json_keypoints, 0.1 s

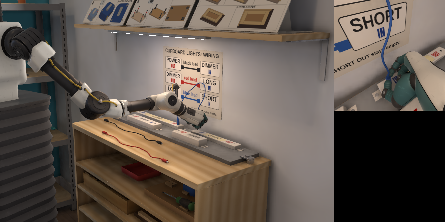R 607 -554 65, 60 25 -76, 40 -92 2, 3, tips 18 33 107, 19 56 109, 7 45 63, -10 44 56, -22 42 51. Base. Camera -928 -1509 568, 78 57 -24, 59 -81 0
{"arm": {"points": [534.6, -583.6, 156.0, 602.2, -543.6, 64.6, 611.3, -564.2, 65.0], "thumb": [18.3, 33.0, 106.8], "index": [19.1, 56.1, 108.8], "middle": [6.8, 45.0, 62.6], "ring": [-10.1, 43.5, 56.2], "little": [-21.6, 42.4, 50.8]}, "base": [0.0, 0.0, 0.000]}

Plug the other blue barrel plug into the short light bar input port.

{"arm": {"points": [541.3, -580.2, 154.0, 609.2, -542.4, 62.0, 617.2, -560.7, 62.6], "thumb": [16.4, 37.0, 103.7], "index": [20.4, 47.2, 103.5], "middle": [6.8, 45.2, 63.2], "ring": [-10.4, 43.0, 56.3], "little": [-21.2, 42.4, 50.7]}, "base": [0.0, -0.1, 0.000]}
